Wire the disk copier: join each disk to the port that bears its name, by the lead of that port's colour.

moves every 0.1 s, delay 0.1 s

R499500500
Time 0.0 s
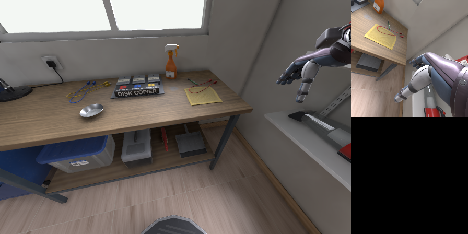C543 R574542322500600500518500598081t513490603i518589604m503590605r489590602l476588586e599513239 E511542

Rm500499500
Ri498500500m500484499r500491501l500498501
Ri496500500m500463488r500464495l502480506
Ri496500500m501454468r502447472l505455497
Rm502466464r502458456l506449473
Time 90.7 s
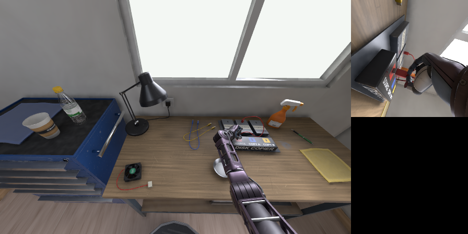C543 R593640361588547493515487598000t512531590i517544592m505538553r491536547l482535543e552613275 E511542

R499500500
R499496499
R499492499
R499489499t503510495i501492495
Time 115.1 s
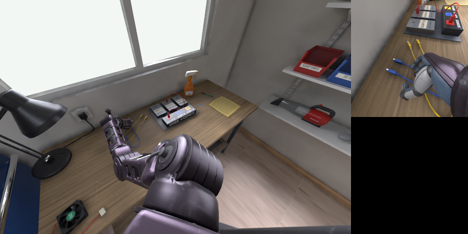C547 R410650375449578537582531548026t513513590i513566591m505536562r492534555l482533550e452610291 E425546

R518499510500505500500 B496496520
R519499511500505500500 B496496521
R521499511500505500500 B496496522
R521499510500505500500 B495496523
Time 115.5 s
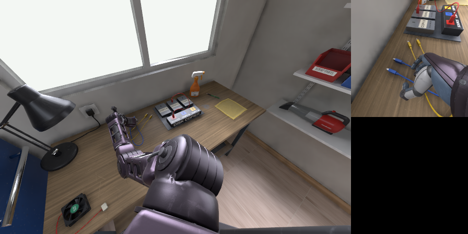C547 R418650380452578540585531542026t513513590i513566591m505536562r492534555l482533550e454611293 E425546

R521499510500505500500 B495495523
R523499511500505500500 B495495523
R523500511500505500500 B496495523
R522499510501505500500 B496496523
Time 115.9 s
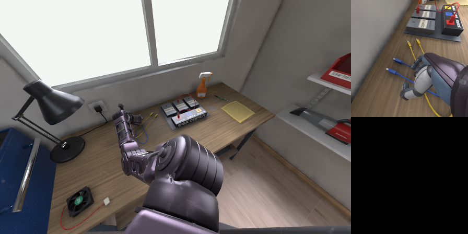C547 R426650384455578543588531536026t513513590i513566591m505536562r492534555l482533550e456612296 E425546

R522498508501505500500 B495496523
R522499507500505500500 B495496522
R521499507500505500500 B496496521
R520500507500505500500 B497496519
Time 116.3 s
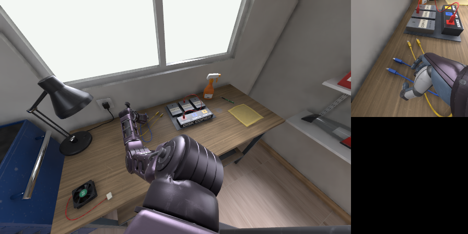C547 R435650388457578546590531531026t513513590i513566591m505536562r492534555l482533550e459613298 E425546

R517500506500504500500 B497496518
R516499505500504500500 B497497516
R514499504500503500500 B497497514
R513499503500503500500 B497497512
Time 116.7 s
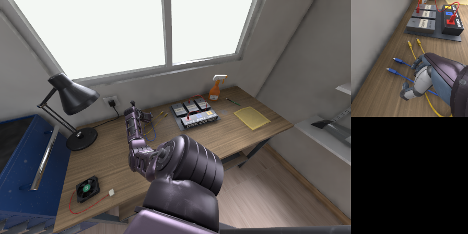C547 R441650391460578548591531526026t513513590i513566591m505536562r492534555l482533550e461613299 E425546

R510499502 B498498510
R508499502500502499500 B498499508
R505499500 B499499505
R503499500 B499499503
